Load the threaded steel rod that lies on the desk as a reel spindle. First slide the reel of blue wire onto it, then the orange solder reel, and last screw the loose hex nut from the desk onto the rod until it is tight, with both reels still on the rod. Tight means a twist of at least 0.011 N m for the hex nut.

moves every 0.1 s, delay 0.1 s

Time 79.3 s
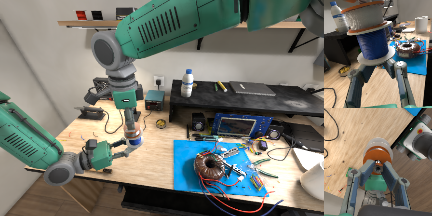C535 R475567324499600500527500404016e548488287 L474592324591500541541499409010e385518307

hold
R501498499500500500510
R501498499500500500509
hold
hold
hold
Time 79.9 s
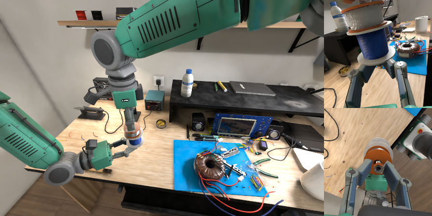C535 R475567324500600500526500404025e548488286 L474592324591500541541500409010e384518307

hold
R502499498500496500500
R502499498500477500500
R501499499500457500500e507515513
R501499499500447500500
R501499499500445500500e507519515
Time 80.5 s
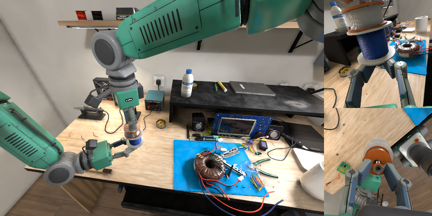C535 R475567324500600500555500416025e550490289 L474592324591500541541500409010e385518308

R501498498500444500500
R501498498500444500500e505519512
R501499499500445500500
R501499499500445500500e503519511
R501498499500444500500
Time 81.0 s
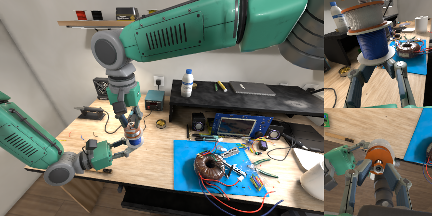C535 R475567324500600499600500501025e554498295 L474592324591500541541500409010e384518307

R501499498500444500500
R501499498500444500500e501517508
R501499498500445500500
R501499499500445501500e501516507
R501498499500444500500
